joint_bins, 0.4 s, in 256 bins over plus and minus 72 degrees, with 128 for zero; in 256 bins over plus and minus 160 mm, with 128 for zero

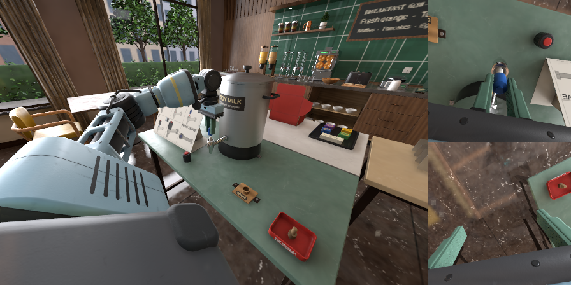R joints 154 27 -83 93 -59 108 -108, 448 -113 355, 0 0 -100, 0 100 0, 110. L joints -18 102 63 83 96 -103 17, 458 583 196, 0 1 -100, -23 97 1, 20. Torso joints 331. Camera 184 78 475, 43 74 -51, 86 -50 0

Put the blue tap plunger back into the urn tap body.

128 128 128 128 128 128 128 255 127 128 127 128 128 129 128 18 128
